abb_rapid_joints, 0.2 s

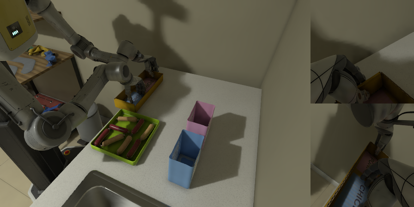R joints 30 26 -60 108 29 -60 12, 522 17 18, 5 -2 -100, 49 87 1, 68, tips 12 8 133, 25 98 135, 6 88 135, -12 91 132. L joints 18 20 -38 97 -17 -82 98, 637 198 33, 29 -15 -94, -67 -74 -9, 6, tips 17 -40 134, 24 -62 135, 7 -60 133, -12 -61 130. Torso joints 916. Base. Camera 575 -757 607, 5 77 -64, 100 -8 -1
T_ROB_R: MoveAbsJ [29.8,26.0,-60.1,107.7,28.5,-60.4,11.6], vmax, fine, tool0;
T_ROB_R: g_MoveTo 68.3;
T_ROB_R: Set_thumb [11.7,8.3,133.3];
T_ROB_R: Set_index [24.6,98.2,134.6];
T_ROB_R: Set_middle [6.4,87.5,134.6];
T_ROB_R: Set_ring [-11.7,91.5,131.5];
T_ROB_L: MoveAbsJ [17.6,19.5,-38.3,96.9,-16.6,-81.9,97.9], vmax, fine, tool0;
T_ROB_L: g_MoveTo 5.5;
T_ROB_L: Set_thumb [16.8,-39.5,133.6];
T_ROB_L: Set_index [24.4,-62.4,134.6];
T_ROB_L: Set_middle [6.5,-60.2,133.1];
T_ROB_L: Set_ring [-11.6,-60.5,129.6];
Set_torso [916.4];
Set_base [0.0,0.0,0.0];

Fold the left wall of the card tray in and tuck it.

T_ROB_R: MoveAbsJ [28.9,25.7,-60.7,105.4,28.3,-58.4,10.5], vmax, fine, tool0;
T_ROB_R: g_MoveTo 54.1;
T_ROB_R: Set_thumb [12.7,16.8,133.3];
T_ROB_R: Set_index [24.7,92.1,135.5];
T_ROB_R: Set_middle [6.4,88.9,134.8];
T_ROB_R: Set_ring [-11.7,91.7,131.5];
T_ROB_L: MoveAbsJ [19.4,21.6,-42.0,96.4,-18.1,-82.2,92.8], vmax, fine, tool0;
T_ROB_L: g_MoveTo 0.0;
T_ROB_L: Set_thumb [16.8,-40.5,133.7];
T_ROB_L: Set_index [24.7,-63.1,134.4];
T_ROB_L: Set_middle [6.6,-62.0,134.2];
T_ROB_L: Set_ring [-11.6,-61.7,129.4];
Set_torso [914.9];
Set_base [0.2,0.1,0.0];
